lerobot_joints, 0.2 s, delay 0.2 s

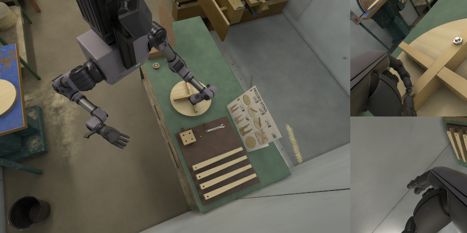R joints -50 15 135 0 25 -172, 310 -285 1374, 53 17 83, 81 18 -56, 96, tips 15 -12 123, 26 105 124, 5 106 125, -16 106 122, -40 102 103. L joints 6 21 70 45 -105 -140, 297 386 927, 0 0 -100, 68 73 0, 5, tips 14 -32 108, 22 -61 110, 5 -45 63, -12 -43 56, -28 -40 51. Torso joints 738. Base. Camera 717 -311 2409, -26 31 -92, 67 74 5
{"right_j1.pos": -49.9, "right_j2.pos": 15.2, "right_j3.pos": 134.7, "right_j4.pos": 0.1, "right_j5.pos": 25.4, "right_j6.pos": -172.3, "right_grip.pos": 100, "right_thumb_x.pos": 15.1, "right_thumb_y.pos": -12.1, "right_thumb_z.pos": 123.1, "right_index_x.pos": 25.9, "right_index_y.pos": 105.4, "right_index_z.pos": 124.4, "right_middle_x.pos": 5.0, "right_middle_y.pos": 106.3, "right_middle_z.pos": 125.3, "right_ring_x.pos": -16.1, "right_ring_y.pos": 106.2, "right_ring_z.pos": 121.7, "right_little_x.pos": -39.7, "right_little_y.pos": 102.0, "right_little_z.pos": 103.2, "left_j1.pos": 5.7, "left_j2.pos": 21.3, "left_j3.pos": 69.7, "left_j4.pos": 45.5, "left_j5.pos": -105.5, "left_j6.pos": -139.7, "left_grip.pos": 6, "left_thumb_x.pos": 14.4, "left_thumb_y.pos": -32.4, "left_thumb_z.pos": 107.5, "left_index_x.pos": 22.1, "left_index_y.pos": -60.5, "left_index_z.pos": 109.6, "left_middle_x.pos": 5.0, "left_middle_y.pos": -45.2, "left_middle_z.pos": 62.6, "left_ring_x.pos": -11.8, "left_ring_y.pos": -43.3, "left_ring_z.pos": 55.6, "left_little_x.pos": -27.8, "left_little_y.pos": -40.2, "left_little_z.pos": 50.9, "t1.pos": 738.4, "forward.pos": 0.0, "left.pos": 0.0, "turn_left.pos": 0.0}

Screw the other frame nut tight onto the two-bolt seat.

{"right_j1.pos": -49.9, "right_j2.pos": 15.0, "right_j3.pos": 134.6, "right_j4.pos": -0.3, "right_j5.pos": 25.5, "right_j6.pos": -172.0, "right_grip.pos": 100, "right_thumb_x.pos": 15.0, "right_thumb_y.pos": -12.0, "right_thumb_z.pos": 123.1, "right_index_x.pos": 25.9, "right_index_y.pos": 105.4, "right_index_z.pos": 124.5, "right_middle_x.pos": 5.0, "right_middle_y.pos": 106.3, "right_middle_z.pos": 125.3, "right_ring_x.pos": -16.1, "right_ring_y.pos": 106.2, "right_ring_z.pos": 121.8, "right_little_x.pos": -39.7, "right_little_y.pos": 102.0, "right_little_z.pos": 103.2, "left_j1.pos": 4.3, "left_j2.pos": 22.8, "left_j3.pos": 71.2, "left_j4.pos": 49.4, "left_j5.pos": -103.6, "left_j6.pos": -134.9, "left_grip.pos": 7, "left_thumb_x.pos": 14.4, "left_thumb_y.pos": -31.4, "left_thumb_z.pos": 107.5, "left_index_x.pos": 21.9, "left_index_y.pos": -61.8, "left_index_z.pos": 109.0, "left_middle_x.pos": 5.0, "left_middle_y.pos": -44.4, "left_middle_z.pos": 63.2, "left_ring_x.pos": -11.6, "left_ring_y.pos": -43.3, "left_ring_z.pos": 55.6, "left_little_x.pos": -27.3, "left_little_y.pos": -39.5, "left_little_z.pos": 51.4, "t1.pos": 738.4, "forward.pos": 0.0, "left.pos": 0.1, "turn_left.pos": 0.0}
